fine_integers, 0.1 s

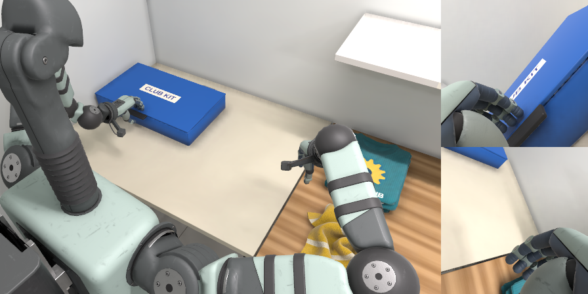R 467 -241 194, 0 -1 -100, 81 59 -1, 39, tips 13 13 105, 18 65 106, 3 65 105, -11 65 102. L 484 368 65, 48 6 -88, -87 -10 -48, 37, tips 13 -15 104, 18 -64 105, 4 -64 105, -10 -65 102. Base. Camera -117 -429 853, 57 43 -70, 59 -81 -1
46736,-24100,19400,14155,28000,-156,3883,1284,1347,10468,1785,6511,10566,345,6469,10527,-1074,6518,10219,48403,36760,6495,-20319,18194,-4624,3662,1274,-1487,10420,1770,-6448,10537,384,-6370,10531,-1031,-6488,10241,0,0,0

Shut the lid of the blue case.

46727,-24068,19431,14149,27991,-147,3878,1288,1332,10462,1757,6553,10527,332,6464,10565,-1082,6504,10194,48447,36772,6813,-20344,18216,-4621,4947,1275,-881,10419,1769,-6980,10533,384,-7170,10531,-1031,-7048,10241,18,4,0
